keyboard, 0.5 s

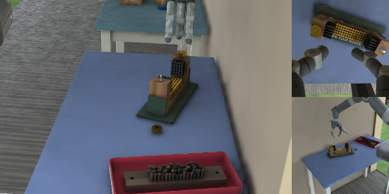R 129 483 1424, 1 100 0, -11 0 -99, 42, tips 0 -34 176, 30 123 158, 0 31 178, -30 123 159. Camera 729, 2 46 89, 100 -4 0

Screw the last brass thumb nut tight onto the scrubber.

> a29 f18 s107 q16 ring 0 0 -1
